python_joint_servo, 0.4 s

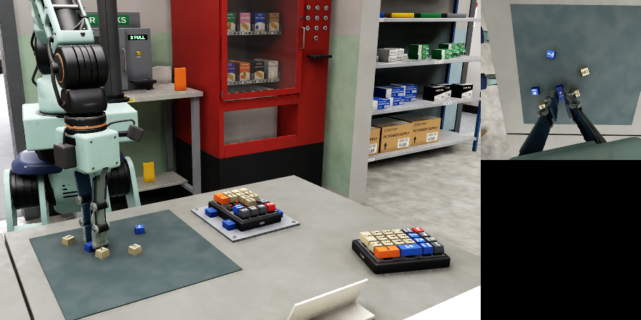R joints 14 41 17 100 -17 42 -102, 540 -10 27, 0 0 -100, 92 40 0, 15. Torso joints 371. Camera 1341 -91 385, -88 38 -28, 40 92 0
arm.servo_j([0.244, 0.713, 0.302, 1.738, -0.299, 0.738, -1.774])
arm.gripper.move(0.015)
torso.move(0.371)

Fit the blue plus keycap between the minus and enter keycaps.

arm.servo_j([0.200, 0.656, 0.289, 1.740, -0.253, 0.783, -1.645])
arm.gripper.move(0.011)
